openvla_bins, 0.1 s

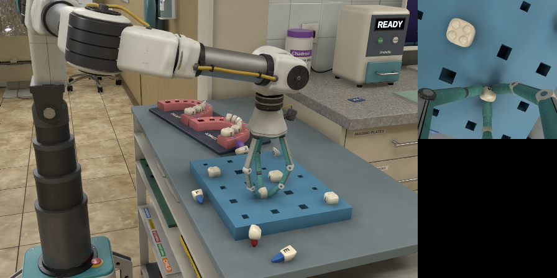R 124 121 1001, -2 93 37, 20 37 -91, 17, tips 0 -14 199, 13 8 199, -13 8 199. Base. Camera 527, 2 -93 -37

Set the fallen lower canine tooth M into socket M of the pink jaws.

128 123 126 128 128 128 3 128 129 128 128 128 128 128 128 128 128 128 128
